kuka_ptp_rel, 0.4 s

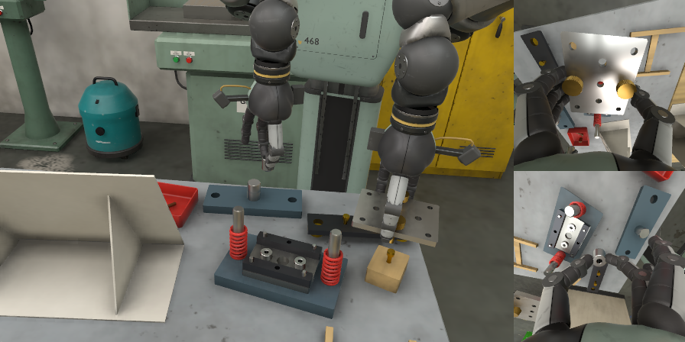R joints 124 12 -114 97 -70 31 -41, 517 -34 205, 0 -1 -100, -82 -57 0, 16, tips 0 -18 144, 23 77 145, 0 15 145, -23 78 145. L joints 123 27 -124 90 -72 30 -32, 585 194 194, 0 -1 -100, 100 0 0, 89, tips 0 54 145, 23 -52 147, 0 -52 146, -23 -52 147. Torso joints 696. Base. Camera 1183 178 610, -80 -28 -53, -34 94 2

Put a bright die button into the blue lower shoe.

R: PTP_REL {A1 -2.39, A2 -3.27, A3 -0.46, A4 -6.09, A5 -0.47, A6 0.17, A7 34.58}
R: GRIP(1.0)
L: GRIP(74.1)
